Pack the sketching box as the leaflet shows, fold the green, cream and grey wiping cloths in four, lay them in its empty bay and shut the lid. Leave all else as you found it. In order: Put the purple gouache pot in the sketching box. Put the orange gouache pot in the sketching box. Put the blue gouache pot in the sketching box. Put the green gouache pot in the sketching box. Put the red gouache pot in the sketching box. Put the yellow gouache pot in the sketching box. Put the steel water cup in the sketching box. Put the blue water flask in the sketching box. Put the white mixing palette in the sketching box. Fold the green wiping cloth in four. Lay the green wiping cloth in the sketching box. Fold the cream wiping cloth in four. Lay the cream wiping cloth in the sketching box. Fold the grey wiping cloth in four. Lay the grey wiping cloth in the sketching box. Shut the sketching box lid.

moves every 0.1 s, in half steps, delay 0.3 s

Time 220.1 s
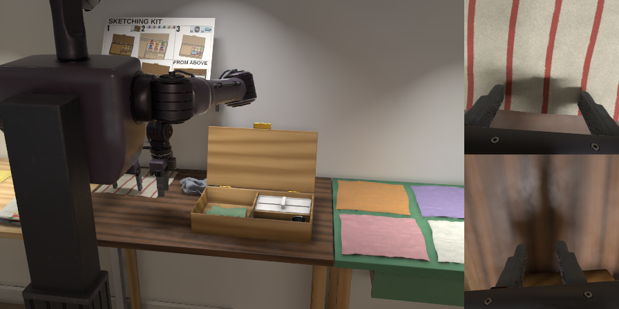C521 R439676625500600500519500598036e500581594 L397698680505598520597500476092e370636584

L498502498
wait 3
L499502496
L499502487e491506494
L497502477502498500500e483512482
L495502464e481518472
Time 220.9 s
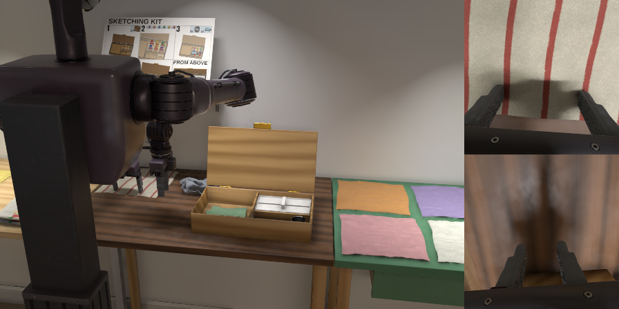C521 R439676625500600500519500598036e500581594 L397700681505598520597500476092e370636584

L495502456
L495502454502500500500
L493502456
L493502456502500500500
L495502454502500498500
